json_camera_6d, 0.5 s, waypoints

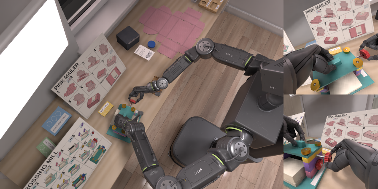R -51 37 1174, -48 81 35, -88 -45 -15, 15, tips 10 21 104, 13 59 105, 6 38 53, -9 36 47, -18 35 43. L -97 128 1091, 10 7 99, 93 33 -12, 10, tips 13 -29 104, 19 -52 105, 5 -52 105, -8 -35 48, -18 -35 43. Base. Camera 1178, 2 -38 -92
{"right": {"position": [-0.051, 0.037, 1.174], "rotation": [-0.034, 0.382, -0.924, -0.878, -0.454, -0.155], "gripper": 0.015, "thumb": [0.010, 0.021, 0.104], "index": [0.013, 0.059, 0.105], "middle": [0.006, 0.038, 0.053], "ring": [-0.009, 0.036, 0.047], "little": [-0.018, 0.035, 0.043]}, "left": {"position": [-0.097, 0.128, 1.091], "rotation": [0.340, -0.940, 0.028, 0.935, 0.335, -0.119], "gripper": 0.010, "thumb": [0.013, -0.029, 0.104], "index": [0.019, -0.052, 0.105], "middle": [0.005, -0.052, 0.105], "ring": [-0.008, -0.035, 0.048], "little": [-0.018, -0.035, 0.043]}, "base": [0.000, 0.000, 0.000]}

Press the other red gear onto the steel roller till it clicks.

{"right": {"position": [-0.055, 0.046, 1.170], "rotation": [-0.035, 0.382, -0.924, -0.877, -0.454, -0.155], "gripper": 0.001, "thumb": [0.016, 0.057, 0.087], "index": [0.021, 0.020, 0.084], "middle": [0.006, 0.038, 0.053], "ring": [-0.009, 0.035, 0.047], "little": [-0.018, 0.036, 0.043]}, "left": {"position": [-0.097, 0.128, 1.090], "rotation": [0.339, -0.940, 0.029, 0.935, 0.333, -0.120], "gripper": 0.000, "thumb": [0.019, -0.066, 0.082], "index": [0.016, -0.032, 0.096], "middle": [0.004, -0.031, 0.094], "ring": [-0.008, -0.035, 0.047], "little": [-0.017, -0.034, 0.044]}, "base": [-0.001, -0.001, 0.000]}
